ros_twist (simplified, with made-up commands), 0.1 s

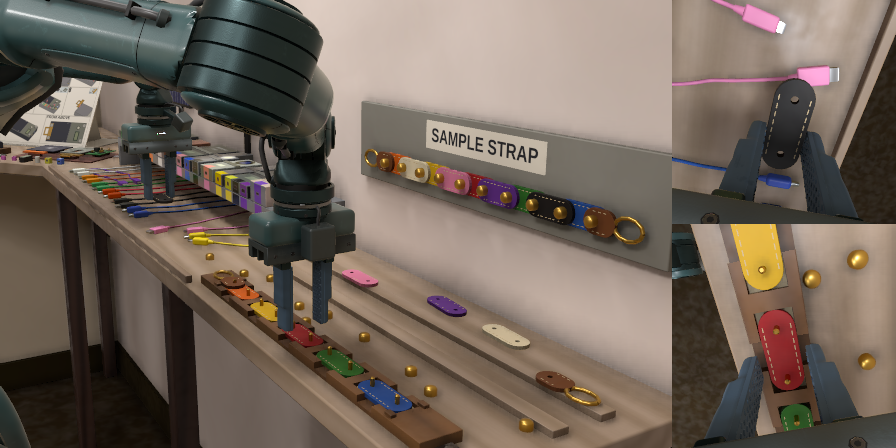R 356 -261 28, 0 1 -100, 100 4 0, 34. L 383 338 54, -1 1 -100, -100 0 1, 28. Base. Camera -37 -1026 359, 48 84 -25, 87 -50 0

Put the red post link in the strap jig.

right_twist: {linear: {x: 0.039, y: -0.005, z: 0.033}, angular: {x: 0.01, y: 0.00, z: 0.90}}
right_gripper: {position: 0.041}
left_twist: {linear: {x: -0.019, y: -0.264, z: -0.005}, angular: {x: 0.00, y: 0.00, z: 0.00}}
left_gripper: {position: 0.027}
cmd_vel: {linear: {x: 0.000, y: 0.000}, angular: {z: 0.00}}
